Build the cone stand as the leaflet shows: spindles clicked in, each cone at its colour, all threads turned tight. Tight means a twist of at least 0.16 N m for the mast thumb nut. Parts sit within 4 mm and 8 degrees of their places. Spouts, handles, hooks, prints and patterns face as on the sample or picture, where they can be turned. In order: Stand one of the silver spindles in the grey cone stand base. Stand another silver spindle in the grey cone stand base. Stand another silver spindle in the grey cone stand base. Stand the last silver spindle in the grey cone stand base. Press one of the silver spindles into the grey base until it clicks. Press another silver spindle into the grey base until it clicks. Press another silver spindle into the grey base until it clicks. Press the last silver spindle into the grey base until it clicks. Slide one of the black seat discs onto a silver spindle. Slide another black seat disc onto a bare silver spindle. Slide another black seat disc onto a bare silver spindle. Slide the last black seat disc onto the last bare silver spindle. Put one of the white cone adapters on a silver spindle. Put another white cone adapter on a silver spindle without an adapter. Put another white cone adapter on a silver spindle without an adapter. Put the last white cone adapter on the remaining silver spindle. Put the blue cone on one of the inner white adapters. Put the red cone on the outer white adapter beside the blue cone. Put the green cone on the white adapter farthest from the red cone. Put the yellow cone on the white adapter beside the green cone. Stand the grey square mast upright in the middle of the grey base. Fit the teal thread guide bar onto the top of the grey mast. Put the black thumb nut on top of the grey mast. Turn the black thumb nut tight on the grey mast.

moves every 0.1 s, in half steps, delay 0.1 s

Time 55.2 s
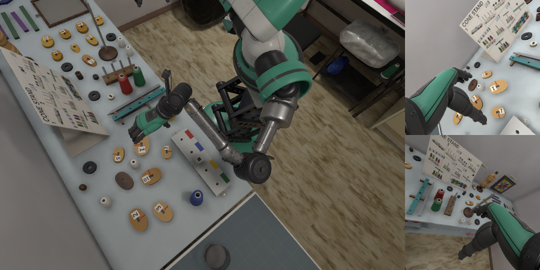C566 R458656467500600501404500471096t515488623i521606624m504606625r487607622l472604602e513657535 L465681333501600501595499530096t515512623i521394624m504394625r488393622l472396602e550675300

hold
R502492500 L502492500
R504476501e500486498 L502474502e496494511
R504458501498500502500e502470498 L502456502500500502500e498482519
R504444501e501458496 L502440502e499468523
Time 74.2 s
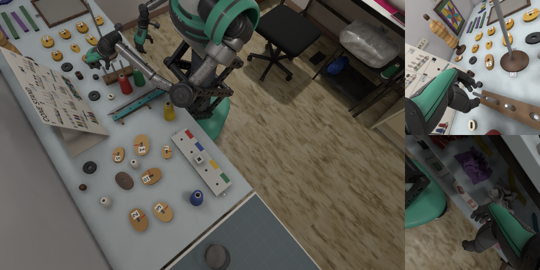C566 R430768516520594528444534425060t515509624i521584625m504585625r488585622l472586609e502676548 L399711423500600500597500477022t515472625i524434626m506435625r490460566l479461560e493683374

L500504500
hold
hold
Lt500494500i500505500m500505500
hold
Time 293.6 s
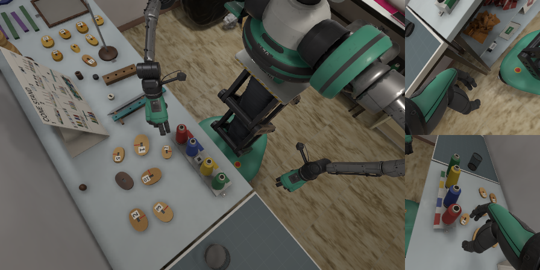C566 R470698354504599512520511403061t515508624i524585626m506585625r490540566l479538559e469634453 L611746308531594514586466538030t515476624i524431625m507431626r490460566l478461559e649616292

R419540576494472499500
R419538576492472500500
R419538578492472500500
R417538578490474500500
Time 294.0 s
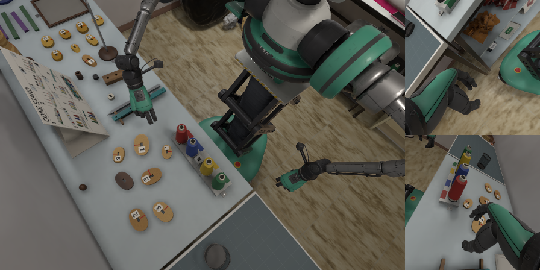C566 R453706369503600508538506408061t515508624i524585626m506585625r490540566l479539559e471634460 L611746308531594514586466538030t515476624i524431625m507431626r490460566l478461559e649616292

R417536576488474501500
R419534576490474502500
R424534573492474502500
R434534562494476501500
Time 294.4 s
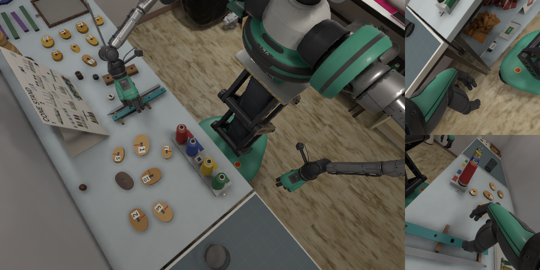C566 R437713385502600502553500415061t515508624i524585626m506585625r490540566l479539559e472637460 L611746308531594514586466538030t515476624i524431625m507431626r490460566l478461559e649616292

R446534549497480503500e492512463
R462530533498486502500
R478524519500490502500
R492516508
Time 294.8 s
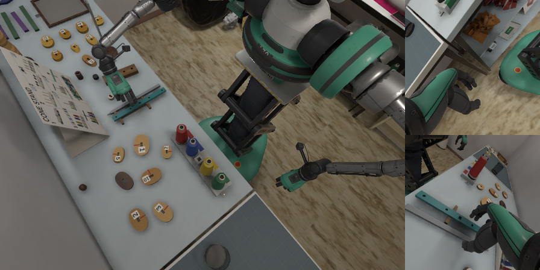C566 R428720392501600500562499422061t515508624i524585626m506585625r490540566l479539559e471640454 L611746308531594514586466538030t515476624i524431625m507431626r490460566l478461559e649616292

R497508503
hold
hold
hold
hold
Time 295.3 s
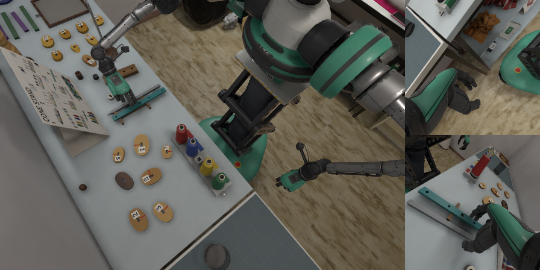C566 R428721392501600500563500422061t515508624i524585626m506585625r490540566l479539559e471640453 L611746308531594514586466538030t515476624i524431625m507431626r490460566l478461559e649616292

hold
Rt500506500i500495500m500494500
Rt500511500i500489500m500489500
Rt500512500i500488500m500488500
Rt500511500i500488500m500488500
Rt500509500i500494500m500495500
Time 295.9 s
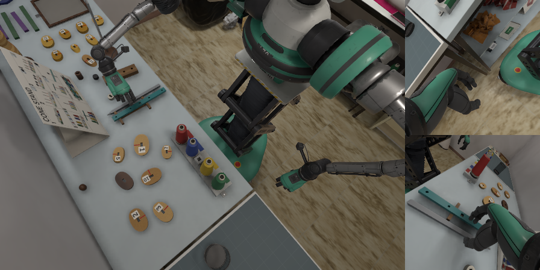C566 R428721392501600500563500422037t515520624i524572626m506572625r490540566l479539559e471640453 L611746308531594514586466538030t515476624i524431625m507431626r490460566l478461559e649616292

Rt500503500i500495500m500495500
Rt500503500
Rt500502499i499497499m500497499
Rt501508498i499495499m500495499r500500498l500500498
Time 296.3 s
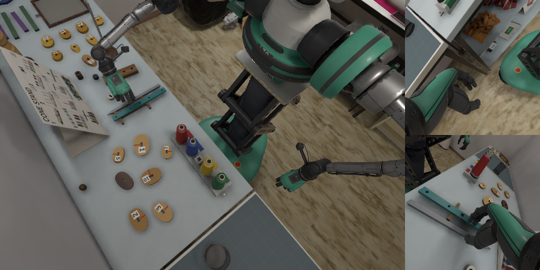C566 R428721392501600500563500422027t515525624i524567625m506568625r490540566l479539559e471640453 L611746308531594514586466538030t515476624i524431625m507431626r490460566l478461559e649616292

Rt500501500i499500500m500499500r499500500l500499500
Ri500501501m500501501r500500501l500500501
Rr500500501
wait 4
R497508505
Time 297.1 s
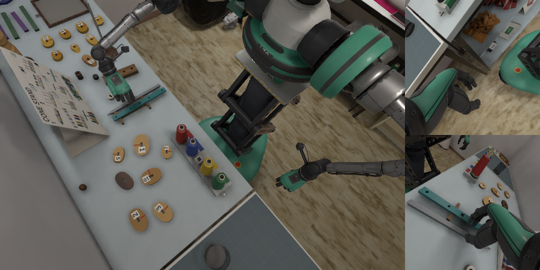C566 R428721392501600500563500422026t515526624i523567626m506567626r490540566l478539560e471640453 L611746308531594514586466538030t515476624i524431625m507431626r490460566l478461559e649616292

R492526512
R491536514
R492536510
R497530505498500502500
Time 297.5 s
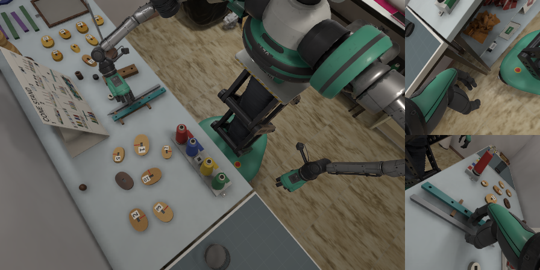C566 R426727395501600500563500422026t515526624i523567626m506567626r490540566l478539560e472643449 L611746308531594514586466538030t515476624i524431625m507431626r490460566l478461559e649616292

R500526500
R500518502
hold
hold
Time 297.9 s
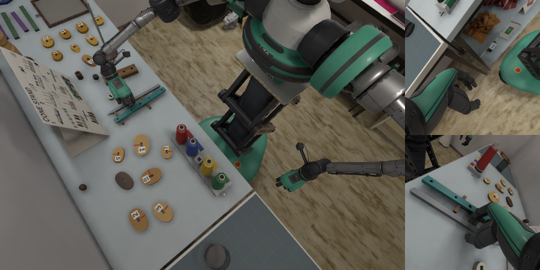C566 R426731395500600500563500422026t515526624i523567626m506567626r490540566l478539560e472645447 L611746308531594514586466538030t515476624i524431625m507431626r490460566l478461559e649616292

hold
R500500500
R500502500
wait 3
R500500498t500506500i500493500m500494500
hold
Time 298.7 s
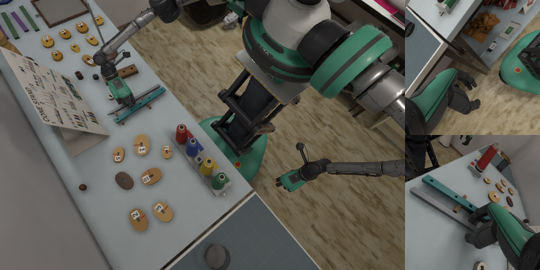C566 R426731395500600500563500422025t515526624i523567626m506567626r490540566l478539560e472645447 L611746308531594514586466538030t515476624i524431625m507431626r490460566l478461559e649616292

Ri500493499m500494499
Rt500505500i500493499m500494499
Rt500504500i500494500m500494500
Rt500505500i500495500
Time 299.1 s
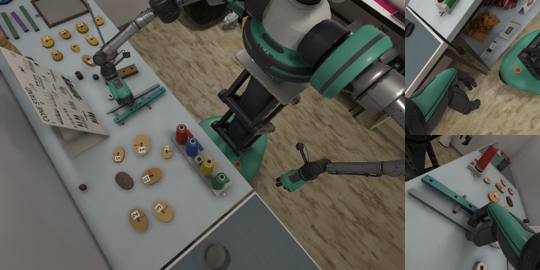C566 R426731395500600500563500422011t515532625i524558626m506559625r490540566l478539560e472645446 L611746308531594514586466538030t515476624i524431625m507431626r490460566l478461559e649616292

Rt500500499i500501500
Rt501508497i499496498m500498498r500500499l500500499
Rt501514495i499494497m500496497r500500497l501500497
Rt502519494i498491497m500494496
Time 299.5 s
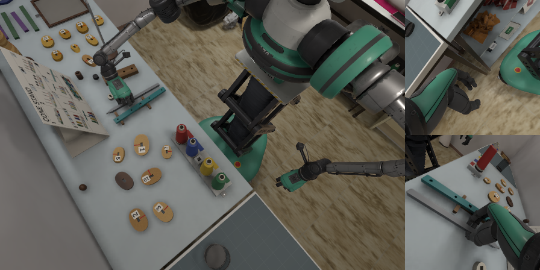C566 R426731395500600500563500422009t515532624i524557626m506557625r490540566l478539560e472645446 L611746308531594514586466538030t515476624i524431625m507431626r490460566l478461559e649616292

Rt502517495r500500497
Rm499493497r500500497l501500497
hold
R500488500r500500497
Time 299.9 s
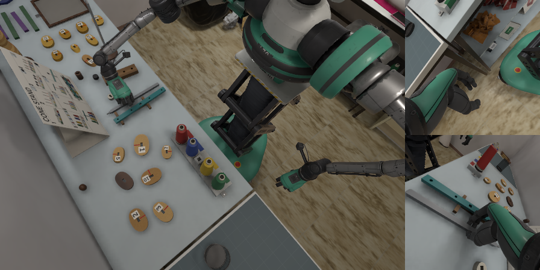C566 R426731395500600500563500422008t515534624i523557626m506557625r490540562l479539556e472645446 L611746308531594514586466538030t515476624i524431625m507431626r490460566l478461559e649616292

R500466500r500500497l500500498
R503444497499500504500
R514430491494498510500r500501497l500500498
R534426478489496517500
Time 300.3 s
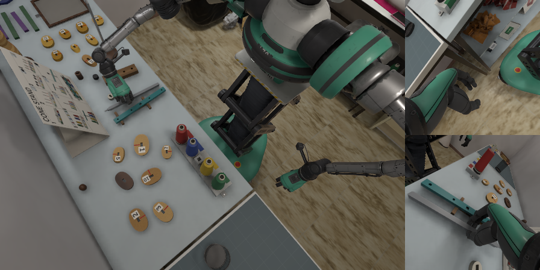C566 R427723394498600499563501422008t515534624i523557626m506557625r490540559l479539553e472641455 L611746308531594514586466538030t515476624i524431625m507431626r490460566l478461559e649616292

R553428461486494522500e510454580
R570434447485494524500t501515495r499501499l500501499
R578442439485494526500
R580446437485494526500
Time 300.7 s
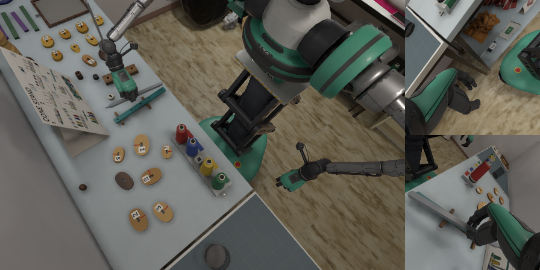C566 R437709386482598490565504424008t515534624i523557626m506557625r490541557l479540552e474632470 L611746308531594514586466538030t515476624i524431625m507431626r490460566l478461559e649616292

R580448437485494526500r500501499l500501499
R580448437485494526500
R578448437483494526500
R578448439483494526500r500502499
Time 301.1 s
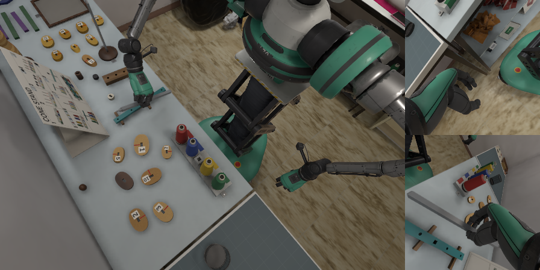C566 R452699372465591479567509426008t515534624i523557626m506557625r490542556l478541551e476629474 L611746308531594514586466538030t515476624i524431625m507431626r490460566l478461559e649616292

R576448439482494527500
R578448439482494527500
R576450439480494527500
R577452441480494529500
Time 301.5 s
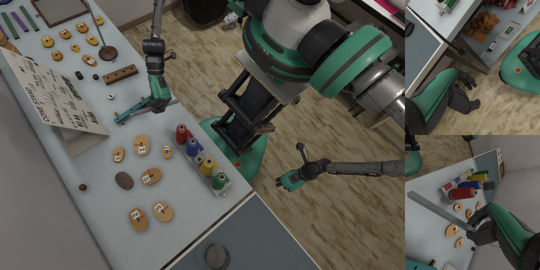C566 R468688360450580467568513428008t515534624i523557626m506557625r490543556l478541551e475630473 L611746308531594514586466538030t515476624i524431625m507431626r490460566l478461559e649616292

R579452441478494530500e492530467
R581454440478496530500
R581454440478496530500
R575456444480496529500
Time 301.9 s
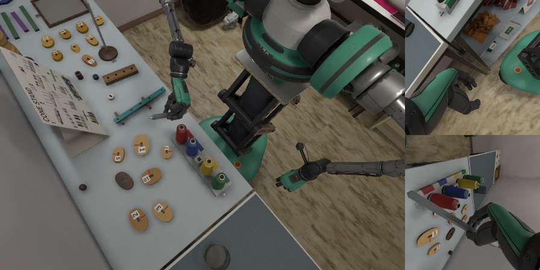C566 R483678347437563454568516428008t515534624i523557626m506557625r490543556l478541551e474639464 L611746308531594514586466538030t515476624i524431625m507431626r490460566l478461559e649616292

R566458450482496527500
R554466459486498522500
R540474470489498517500
R525486482494498510500
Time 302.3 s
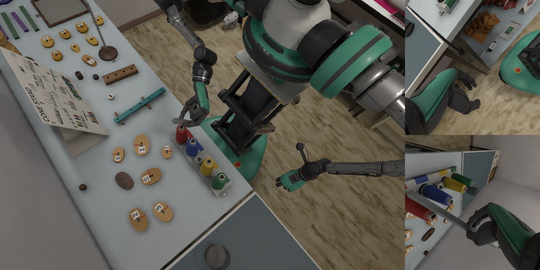C566 R496670338429546447566519428008t515534624i523557626m506557625r490543556l478541551e475649453 L611746308531594514586466538030t515476624i524431625m507431626r490460566l478461559e649616292

R510494491
hold
hold
hold
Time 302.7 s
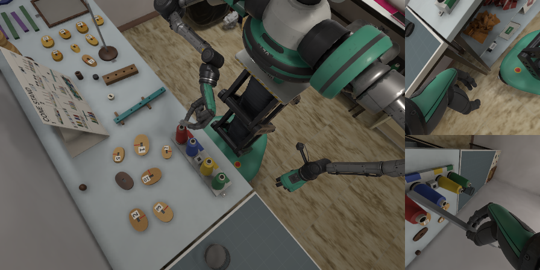C566 R498668336428543445566519428008t515534624i523557626m506557625r490543556l478541551e476650451 L611746308531594514586466538030t515476624i524431625m507431626r490460566l478461559e649616292

B498502500
B492507500
B483515500
B476523501
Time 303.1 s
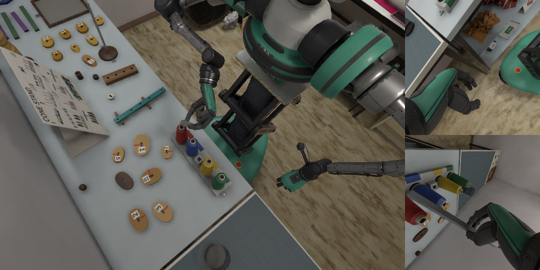C566 R501669336428543445567519428008t515534624i523557626m506557625r490543556l478541551e479650451 L614746308532594514586465538030t515476624i524431625m507431626r490460566l478461559e653616291

B472527501
B472527501
B476522500
B483515500
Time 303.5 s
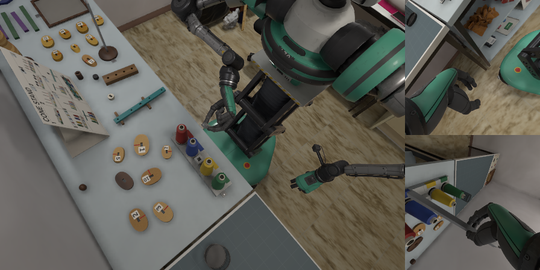C566 R518668334428542445567519428008t515534624i523557626m506557625r490543556l478541551e494650449 L631746306531594514586466538030t515476624i524431625m507431626r490460566l478461559e668616290

hold
hold
hold
hold
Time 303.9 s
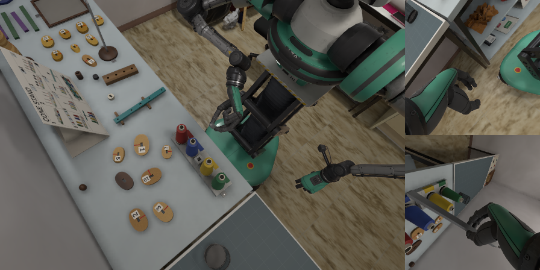C566 R519668334428543445567519428008t515534624i523557626m506557625r490543556l478541551e497650450 L632746306531594514586466538030t515476624i524431625m507431626r490460566l478461559e670616290

hold
hold
hold
hold
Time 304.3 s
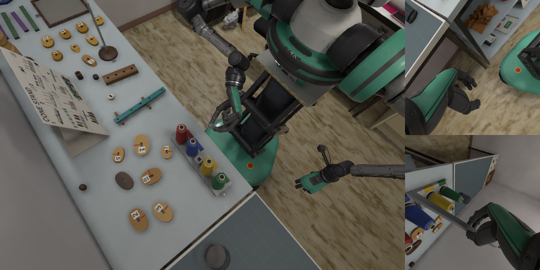C566 R520668334428543445567519428008t515534624i523557626m506557625r490543556l478541551e497650450 L633746306531594514586466538030t515476624i524431625m507431626r490460566l478461559e670616290

hold
hold
hold
R506504490494498508500i499490496
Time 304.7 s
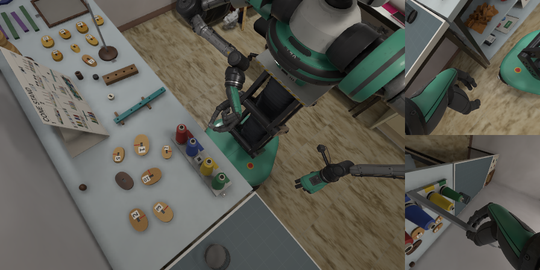C566 R519668334428543445567519428008t515534624i523557626m506557625r490543556l478541551e497650450 L633746306531594514586466538030t515476624i524431625m507431626r490460566l478461559e670616290

R512510481489496515500
R516516472483494522500
R520518469480494527500
R519522467476494530500
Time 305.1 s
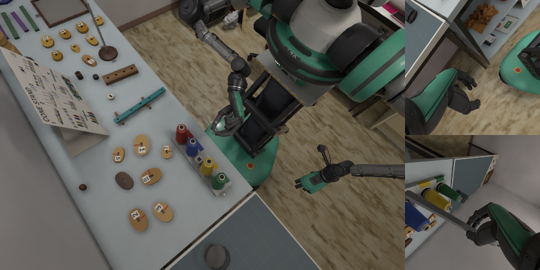C566 R522670329425526439566521428008t515534624i524556625m506557625r490543556l478541551e501656448 L633746306531594514586466538030t515476624i524431625m507431626r490460566l478461559e670616290

R520524469476494530500
R514526472477492532500
R509526475479492534500
R502528483483492533500
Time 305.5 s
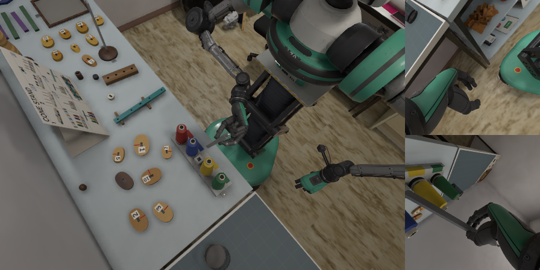C566 R525675323426500433565523428008t515534624i524556625m506557625r490543556l478541551e507664447 L633746306531594514586466538030t515476624i524431625m507431626r490460566l478461559e670616290

R500526490484494528500
R499524496486494522500
R500518498489496517500
R500510500492498512500
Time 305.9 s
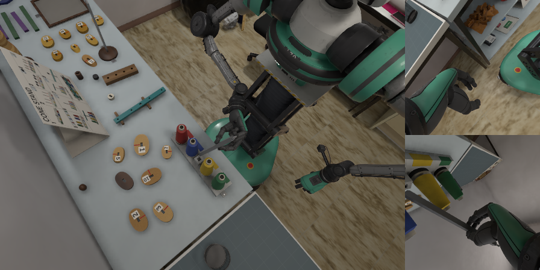C566 R525679321430481431564527428008t515534624i524556625m506557625r490543556l478541551e512667448 L633746306531594514586466538030t515476624i524431625m507431626r490460566l478461559e670616290

R500504500
R500500500498498502500
R500500500
hold
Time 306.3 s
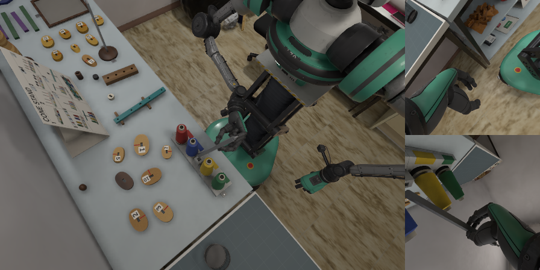C566 R525680321431478431564527428008t515534624i524556625m506557625r490543556l478541551e512668448 L633746306531594514586466538030t515476624i524431625m507431626r490460566l478461559e670616290

R498500500498500502500
R500500500
R500500500
hold
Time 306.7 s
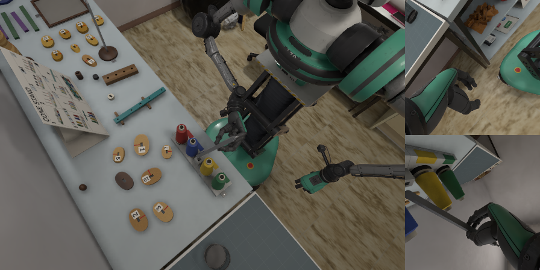C566 R525680321431477431563528428008t515534624i524556625m506557625r490543556l478541551e512668448 L633746306531594514586466538030t515476624i524431625m507431626r490460566l478461559e670616290

hold
Rt502515496m500492496
hold
hold
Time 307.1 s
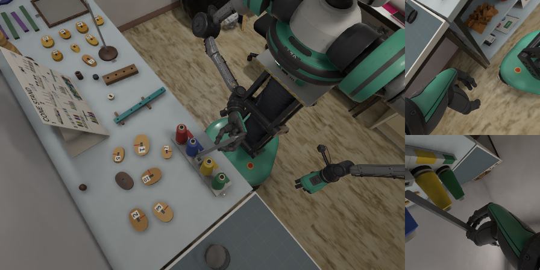C566 R525680321431477431563528428008t515533625i524556625m507557625r490543556l478541551e512668448 L633746306531594514586466538030t515476624i524431625m507431626r490460566l478461559e670616290

R498510500496500499500
R500520502492498500500
R502522502
R502512502
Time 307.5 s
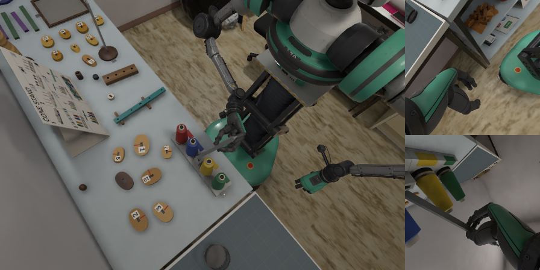C566 R525683322432475431564525427008t515533625i524556625m507557625r490543556l478541551e514669449 L633746306531594514586466538030t515476624i524431625m507431626r490460566l478461559e670616290

R504506499
R508502500t503516495
R512500499
R512500499
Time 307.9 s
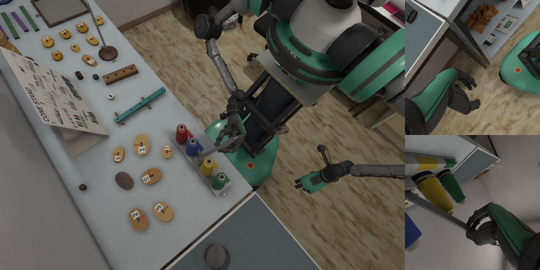C566 R527684321432475431564525427008t515533625i524556625m507557625r490543556l478541551e515669449 L633746306531594514586466538030t515476624i524431625m507431626r490460566l478461559e670616290

R512500499
R510500500500500498500
R498496500498502490500
R484492502496502482500
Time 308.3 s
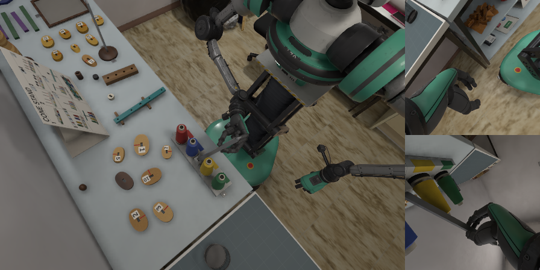C566 R528684321431476432564523427008t515533625i524556625m507557625r490543556l478541551e516670448 L633746306531594514586466538030t515476624i524431625m507431626r490460566l478461559e670616290

R470488503495504479500
R464488502496504474500e485486507
R460490503496502472500
R458492504496502472500
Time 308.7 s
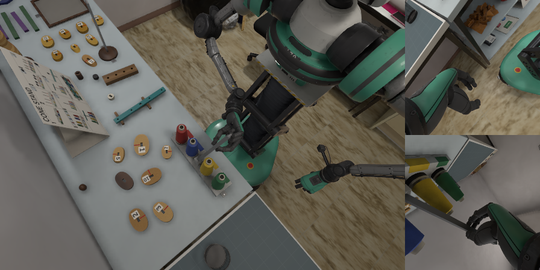C566 R521682322426486434566510425008t515533625i524556625m507557625r490543556l478541551e513668450 L633746306531594514586466538030t515476624i524431625m507431626r490460566l478461559e670616290

R458496505496502474500
R460498505497502476500
R464502506498502482500
R474504504497500488500
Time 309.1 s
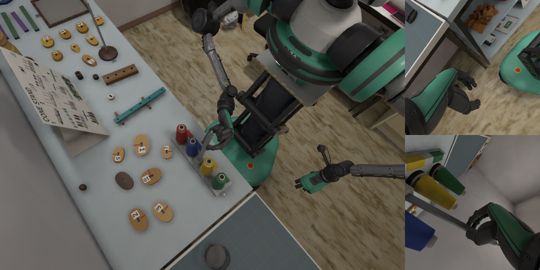C566 R513682323424498435565498424008t515533625i524556625m507557625r490543556l478541551e512666452 L633746306531594514586466538030t515476624i524431625m507431626r490460566l478461559e670616290

R486502501499500494500
hold
R500498500
hold
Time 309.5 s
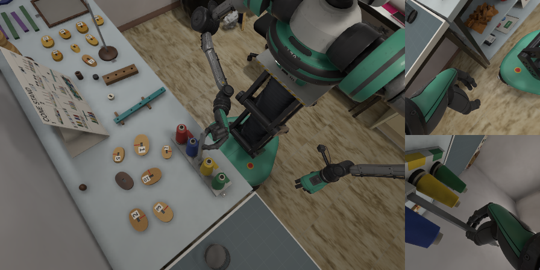C566 R511683323424499435565495424008t515533625i524556625m507557625r490543556l478541551e511665453 L633746306531594514586466538030t515476624i524431625m507431626r490460566l478461559e670616290

hold
R500500500
hold
R502500500
R502500500t504517494i498492497m499493497
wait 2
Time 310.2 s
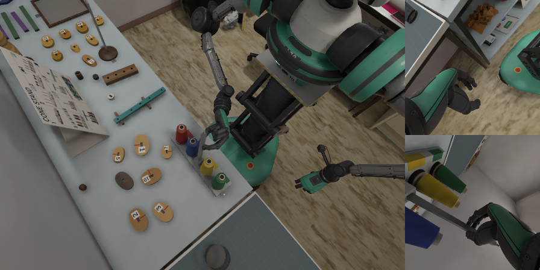C566 R512683323424499435565496424008t515533625i524556625m506557625r490543556l478541551e511666453 L633746306531594514586466538030t515476624i524431625m507431626r490460566l478461559e670616290

R500516500
R500530500
R500536500
R500530500
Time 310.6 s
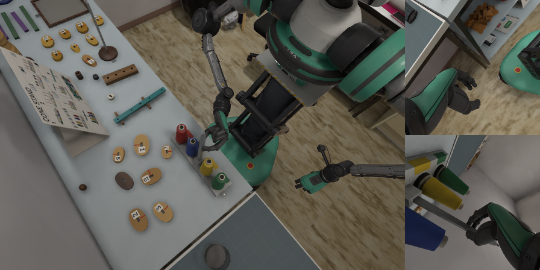C566 R512688323424499435565496424008t515534625i524556625m506557625r490543556l478541551e513667452 L633746306531594514586466538030t515476624i524431625m507431626r490460566l478461559e670616290

R502524500
R500518500
R500510500
hold
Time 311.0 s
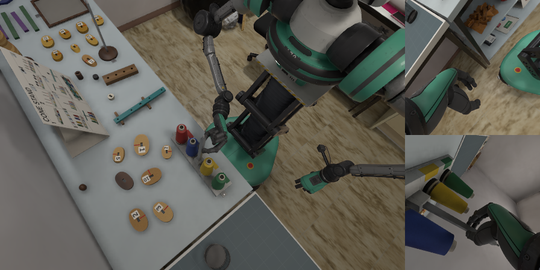C566 R512691323424499435565496424008t515534625i524556625m506557625r490543556l478541551e514668452 L633746306531594514586466538030t515476624i524431625m507431626r490460566l478461559e670616290

hold
Rt503512496i498494498m500494497
R502502502t501504499i499498499m500498499
Rt500499500i500501500m500501500
R503502503t500499500i501501500m500502500
Rt501499500i501502500m500502500
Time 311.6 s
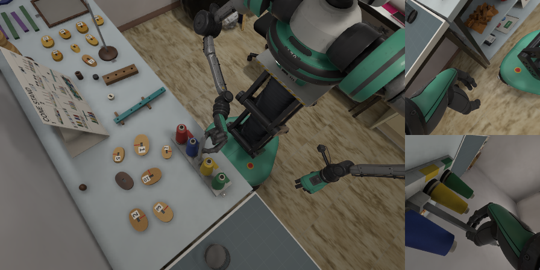C566 R512692323424499435565496424011t514532625i524557625m506558625r490543556l478541551e514668452 L633746306531594514586466538030t515476624i524431625m507431626r490460566l478461559e670616290

R505498505t501498500i500502500m500502500
R521490518t501495500i500507500m500506500r500499501l500499501
R535484535500502498500t500490500i500512500m500511500r500499502l501498503
R528484561492510494500t500486500i500516500m500515500r500498506l501498505e510492545
